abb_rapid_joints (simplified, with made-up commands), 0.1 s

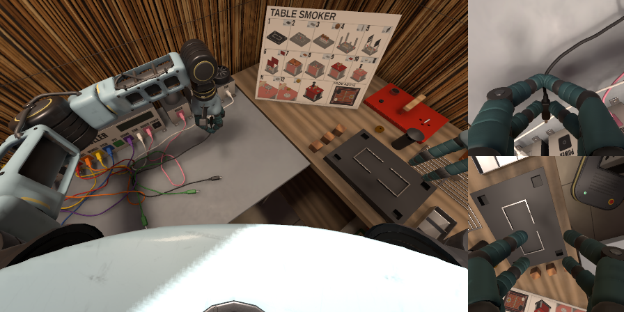R joints 69 122 -57 135 108 -93 -91, 260 -422 214, 0 0 -100, -30 96 0, 40, tips 18 -28 131, 19 28 131, -19 28 131, -19 -29 131. L joints 70 28 -74 97 73 -98 -25, 462 76 84, -1 1 -100, 1 100 1, 0, tips 18 2 130, 19 -6 132, -19 -10 130, -19 10 130. Torso joints 713. Base. Head 0 63. Camera 115 -1 543, 45 0 -89, 0 -100 0
T_ROB_R: MoveAbsJ [69.0,122.0,-56.7,134.8,108.3,-92.6,-90.8], v10, fine, tool0;
T_ROB_R: g_MoveTo 39.8;
T_ROB_R: Set_thumb [18.4,-28.3,130.9];
T_ROB_R: Set_index [18.6,27.7,131.1];
T_ROB_R: Set_middle [-18.6,28.3,131.2];
T_ROB_R: Set_ring [-18.6,-28.6,130.8];
T_ROB_L: MoveAbsJ [70.2,27.8,-74.5,97.1,73.5,-98.2,-24.9], v10, fine, tool0;
T_ROB_L: g_MoveTo 0.0;
T_ROB_L: Set_thumb [18.3,2.1,130.4];
T_ROB_L: Set_index [18.6,-6.5,132.0];
T_ROB_L: Set_middle [-18.6,-10.2,130.4];
T_ROB_L: Set_ring [-18.6,10.4,130.4];
Set_torso [713.1];
Set_base [0.0,0.0,0.0];
Set_head [-0.1,63.1];

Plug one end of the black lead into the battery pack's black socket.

T_ROB_R: MoveAbsJ [69.0,122.0,-56.8,134.7,108.4,-92.6,-90.9], v10, fine, tool0;
T_ROB_R: g_MoveTo 40.3;
T_ROB_R: Set_index [18.6,28.0,131.1];
T_ROB_R: Set_middle [-18.6,28.4,131.5];
T_ROB_R: Set_ring [-18.6,-29.1,130.6];
T_ROB_L: MoveAbsJ [71.0,21.4,-73.0,82.4,70.7,-97.1,-12.0], v600, fine, tool0;
T_ROB_L: Set_thumb [18.3,-33.8,97.9];
T_ROB_L: Set_index [18.6,42.5,74.6];
T_ROB_L: Set_middle [-18.6,37.2,80.5];
T_ROB_L: Set_ring [-18.6,-37.5,80.6];
Set_base [0.0,-0.1,0.0];
